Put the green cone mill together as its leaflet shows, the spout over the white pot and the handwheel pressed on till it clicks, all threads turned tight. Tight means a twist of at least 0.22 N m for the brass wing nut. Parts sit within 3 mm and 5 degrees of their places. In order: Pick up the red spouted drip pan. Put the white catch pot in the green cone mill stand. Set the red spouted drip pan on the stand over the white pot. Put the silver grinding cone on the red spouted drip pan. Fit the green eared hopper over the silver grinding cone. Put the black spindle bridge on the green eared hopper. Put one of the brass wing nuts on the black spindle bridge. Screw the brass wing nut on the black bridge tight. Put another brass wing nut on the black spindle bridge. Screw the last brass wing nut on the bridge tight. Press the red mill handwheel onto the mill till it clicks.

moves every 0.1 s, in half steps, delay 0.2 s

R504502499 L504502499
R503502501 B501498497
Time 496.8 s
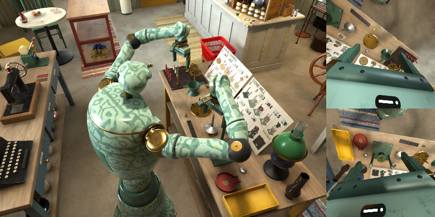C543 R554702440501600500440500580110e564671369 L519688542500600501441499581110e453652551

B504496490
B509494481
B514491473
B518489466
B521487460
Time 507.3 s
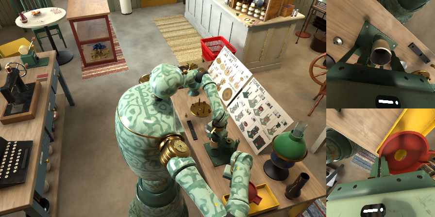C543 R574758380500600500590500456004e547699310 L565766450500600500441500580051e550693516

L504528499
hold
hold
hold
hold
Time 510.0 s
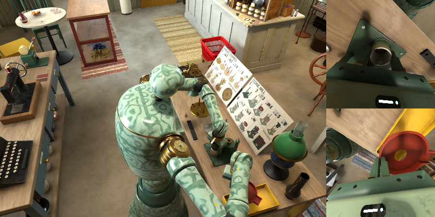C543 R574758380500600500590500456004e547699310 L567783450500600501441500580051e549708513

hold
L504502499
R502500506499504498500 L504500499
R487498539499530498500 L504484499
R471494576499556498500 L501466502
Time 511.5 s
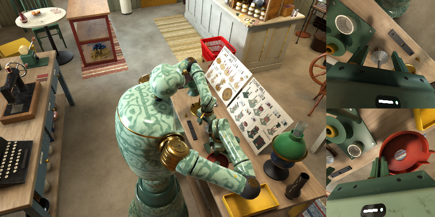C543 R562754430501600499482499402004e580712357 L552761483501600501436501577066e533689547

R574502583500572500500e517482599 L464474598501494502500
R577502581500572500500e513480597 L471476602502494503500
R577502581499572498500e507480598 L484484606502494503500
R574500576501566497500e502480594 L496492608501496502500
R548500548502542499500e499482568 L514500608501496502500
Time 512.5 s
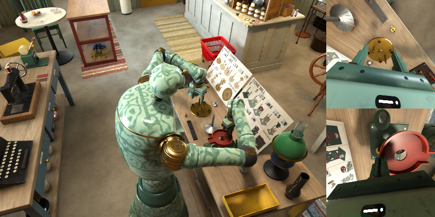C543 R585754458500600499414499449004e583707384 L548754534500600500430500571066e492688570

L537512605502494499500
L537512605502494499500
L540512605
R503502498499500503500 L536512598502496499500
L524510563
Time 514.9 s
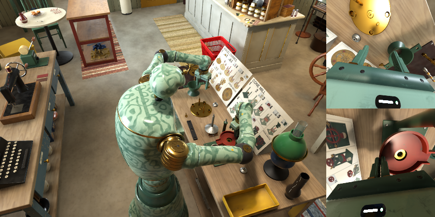C543 R598764463499600500414500449004e582711390 L561758573501600500426500567066e492691570

R502506499500500500500
R500510500
R500512500500498500500
R502512499
R502512499
R502512499
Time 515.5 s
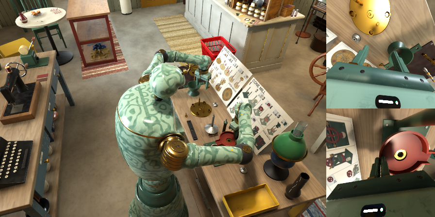C543 R598765463501600500415501448004e581712390 L561758573501600500426500567066e492691570

R502512499
R503512498
R503512498e499492517
R502512499e500488514
R502512499e499492517
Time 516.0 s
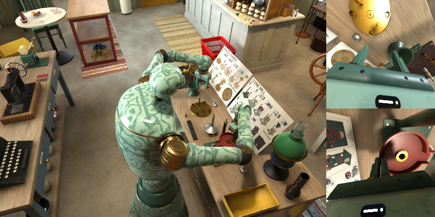C543 R598768463501600500415501448004e581713390 L561758573501600500426500567066e492691570

R501512497
hold
R502500499
hold
hold
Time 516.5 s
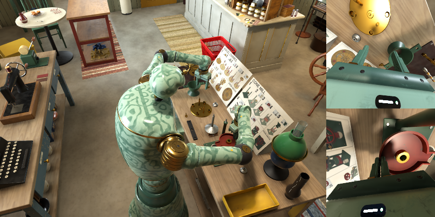C543 R598770464500600501415500448004e581713390 L561758573501600500426500567066e492691570

hold
hold
R503502498
R503504498500500500518
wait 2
R502504499
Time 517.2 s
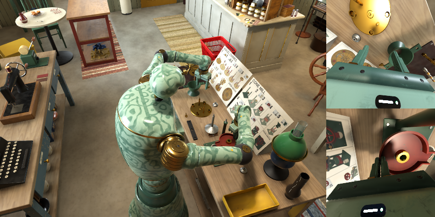C543 R598770464501600501415501448021e581713390 L561758573501600500426500567066e492691570

R502494499
R502476499
R504456514500492500500
R509440539500478500500
R512436566500466500500
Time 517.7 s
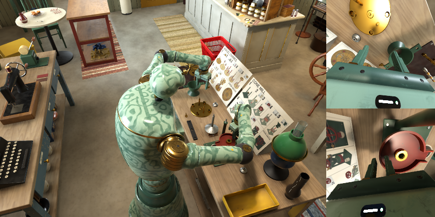C543 R598766464501600500415501447022e582711390 L561758573501600500426500567066e492691570

R515438581501458502500
R512440588501452502522
R509442590500448500500
R485452584499452498500
R454466573501462497500
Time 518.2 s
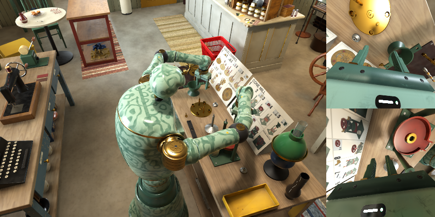C543 R600749483500600500439500421042e579698408 L561758573501600500426500567066e492691570

R426484551502476499500
R407504525
R397518507500498500500
R396524501
R418520499e488522515
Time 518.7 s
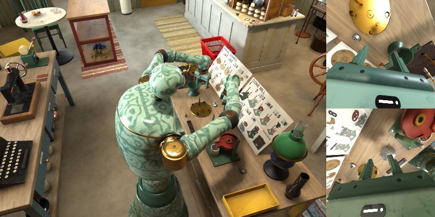C543 R583744497501600500459500409044e571691423 L561758573501600500426500567066e492691570

R460512497501500502500e486514519
hold
R502504496
hold
hold
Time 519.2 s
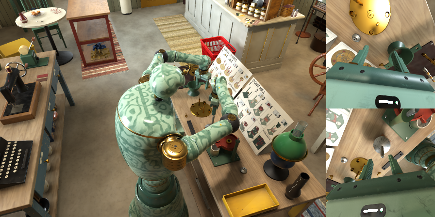C543 R569746497501600501460501409044e572696421 L561758573501600500426500567066e492691570

hold
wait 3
R499534496 L481508526500500500540
R498562494 L458514553500500500540
R496574493498500501500 L448518567501500502526
R497568495498498501500 L448518567
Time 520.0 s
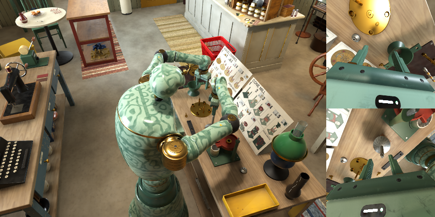C543 R569749497500600501460501409044e572697421 L560758575501600500426500567084e491691571

R499554496 L450518566
R502538496 L451516561
R502522496 L469510537
hold
L503502498
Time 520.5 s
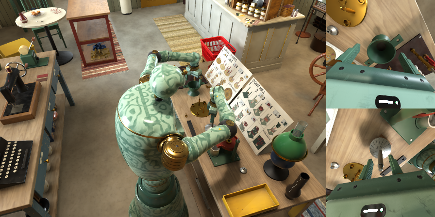C543 R568764497500600500460500408044e570706421 L545763594500600500426500567110e479693572

hold
R502502499500500500460
R502502499500500500460
R503502498500500500461 L503502498
hold
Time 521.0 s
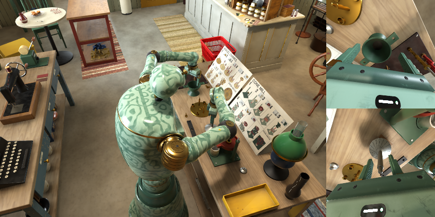C543 R568764497500600500460500408024e570706421 L544763594500600501426500567110e479693572

R502498496
R502480496
R501456497
R494422494
R483398489
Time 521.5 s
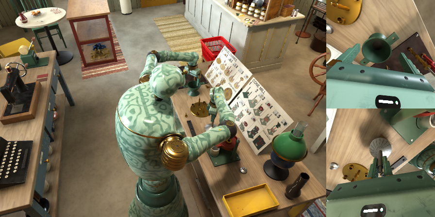C543 R568763496500600500460500408013e571706421 L545763594500600501426500567110e479693572

R472390487
R462388482
R460390479503500501500e492438513
R461394473
R472404454
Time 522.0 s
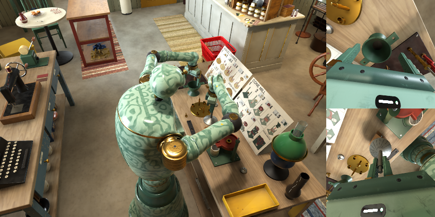C543 R562739494500600499460499408013e573690419 L544763594500600501426500567110e479693572

R488414434
R510440412
R528466396
R540486390
R548496390
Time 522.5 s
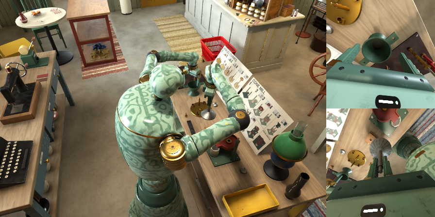C543 R558715478501600501460501408013e580678403 L544763594500600501426500567110e479693572

R556504396
R566508411500500500500
R584520452e504508466
R595534495
R580554517
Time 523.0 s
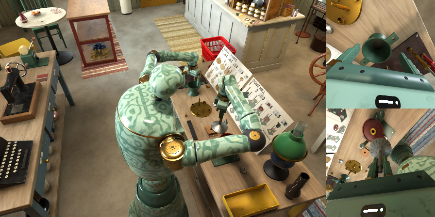C543 R571715453501600501460501408013e584679378 L544763594500600501426500567110e479693572

R553570515
R526582507
R510582501
R504554499
R502520499
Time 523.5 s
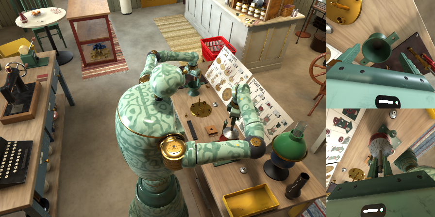C543 R586729456501600501460501408013e585687380 L544763594500600501426500567110e479693572

hold
hold
hold
hold
R504502499
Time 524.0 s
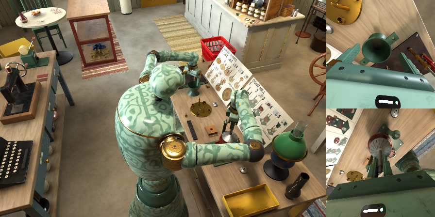C543 R585736456501600501460501408013e585691379 L544763594500600501426500567110e479693572

R506506498
R506510498
R506510498498502501500
R504510499
R502510499
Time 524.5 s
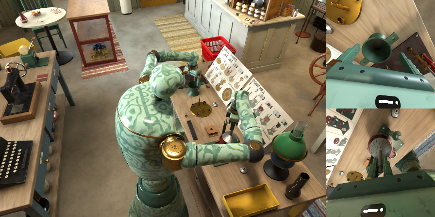C543 R586738456501600501460501408013e585692379 L544763594500600501426500567110e479693572

R502512499
R502512499
R502512499
R503512498
R503510498
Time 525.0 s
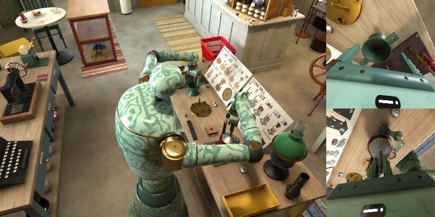C543 R586741456500600500459500409013e585694380 L544763594500600501426500567110e479693572

R503510498
R502510499
R502512499
hold
R503506498
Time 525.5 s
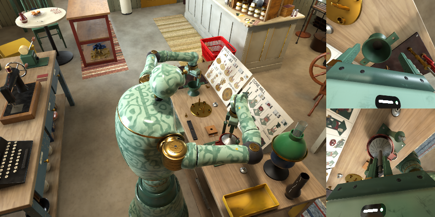C543 R586744456500600500459500409013e585696380 L544763594500600501426500567110e479693572

hold
R503500498500500500500
hold
hold
hold
hold
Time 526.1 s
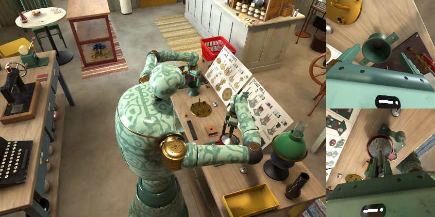C543 R586744456501600500459500409013e585696380 L544763594500600501426500567110e479693572

hold
R503504498500500500520
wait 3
R503500501 L503504498
R503486501 L506534494
R503466498 L510568489
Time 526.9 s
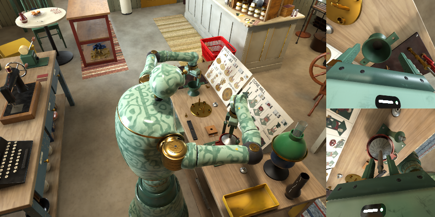C543 R586744456501600500459501409033e585696380 L544763594500600501426500567110e479693572

R503436493 L515564497
R505412485 L521538510500500500500
R509412458501500502500 L524518518
R511430429 L523514521
R512456406 L518508512
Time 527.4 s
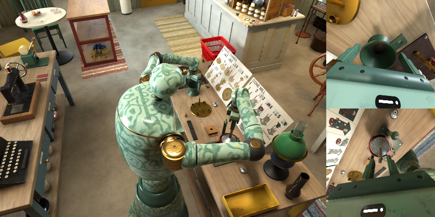C543 R586731455501600500459501409033e585688379 L547774595500600500426500567110e484696571

R515480395 L509504503500500500460
R514494390 L503500498500500500460
R515502388 L501500497502500499490
R515504388 L502500499502500499490
R515506388 L501500497500500500490
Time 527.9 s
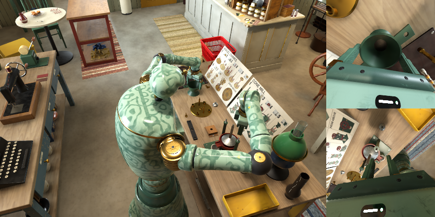C543 R589719429501600501460501409033e580681351 L550776598500600500426500567107e488698571

R515508388
R515510388 L501498497
R515512388499500503500 L502474496
R515516388 L504442495
R515520388 L509412485500508500500
